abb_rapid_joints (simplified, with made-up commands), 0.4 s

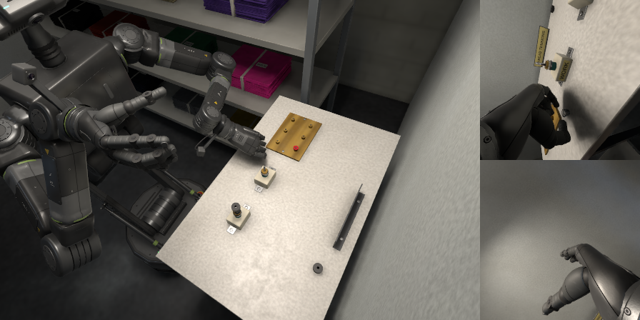R joints 70 22 -27 124 9 -86 126, 523 -115 1365, 73 68 11, 68 -74 4, 96, tips 15 -12 123, 21 106 124, 4 106 125, -13 107 122, -28 104 102. L joints 51 38 -65 116 10 -97 35, 485 210 877, 14 55 -82, -97 23 -1, 17, tips 18 -25 107, 17 -69 108, 6 -44 75, -10 -40 66, -21 -39 60. Torso joints 295. Base. Camera 798 -297 1652, -36 46 -81, 86 49 -11
T_ROB_R: MoveAbsJ [69.9,22.0,-27.1,124.3,8.9,-85.8,126.3], v10, fine, tool0;
T_ROB_R: g_MoveTo 96.0;
T_ROB_R: Set_thumb [14.9,-12.0,123.1];
T_ROB_R: Set_index [21.1,105.6,124.2];
T_ROB_R: Set_middle [3.9,106.3,125.3];
T_ROB_R: Set_ring [-12.6,106.7,121.6];
T_ROB_R: Set_little [-28.2,104.4,102.2];
T_ROB_L: MoveAbsJ [51.0,38.2,-65.4,116.0,10.1,-97.3,34.9], v10, fine, tool0;
T_ROB_L: g_MoveTo 16.8;
T_ROB_L: Set_thumb [17.5,-24.7,106.9];
T_ROB_L: Set_index [17.0,-69.1,107.7];
T_ROB_L: Set_middle [6.5,-44.0,74.5];
T_ROB_L: Set_ring [-10.0,-40.1,65.9];
T_ROB_L: Set_little [-21.0,-38.9,60.0];
Set_torso [294.7];
Set_base [0.0,0.0,0.0];

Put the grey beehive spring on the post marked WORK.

T_ROB_L: MoveAbsJ [51.5,35.7,-71.8,112.9,1.8,-99.3,31.6], v80, fine, tool0;
T_ROB_L: g_MoveTo 17.0;
T_ROB_L: Set_thumb [17.5,-24.7,107.7];
T_ROB_L: Set_index [17.1,-68.6,107.7];
T_ROB_L: Set_middle [6.5,-44.0,74.7];
T_ROB_L: Set_ring [-10.1,-40.9,65.4];
T_ROB_L: Set_little [-20.7,-38.9,59.9];
Set_base [0.1,0.1,0.0];
